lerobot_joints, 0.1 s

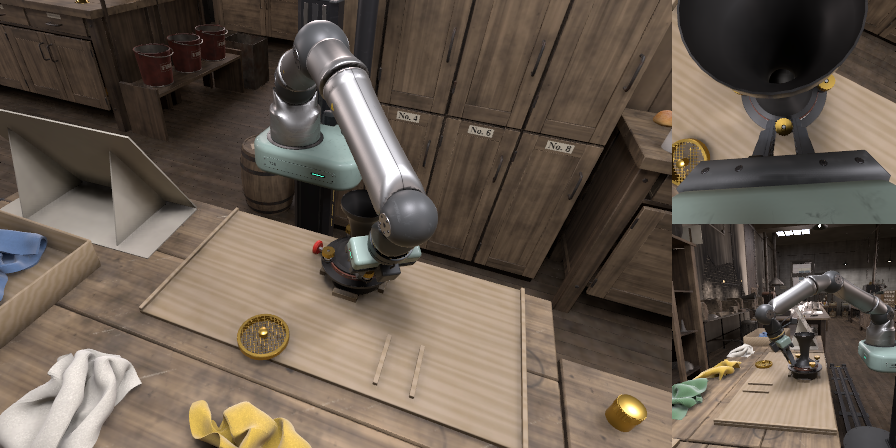R joints -32 58 14 59 -9 92 9, 492 363 91, -37 -26 -89, -58 82 0, 23. Torso joints 538. Camera 1011 462 610, -74 -24 -62, -36 93 6
{"j1.pos": -31.6, "j2.pos": 57.9, "j3.pos": 14.0, "j4.pos": 58.6, "j5.pos": -8.7, "j6.pos": 91.5, "j7.pos": 8.6, "grip.pos": 21, "t1.pos": 538.0}

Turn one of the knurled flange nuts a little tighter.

{"j1.pos": -28.5, "j2.pos": 56.8, "j3.pos": 14.9, "j4.pos": 60.9, "j5.pos": -2.7, "j6.pos": 88.6, "j7.pos": 22.4, "grip.pos": 14, "t1.pos": 537.8}
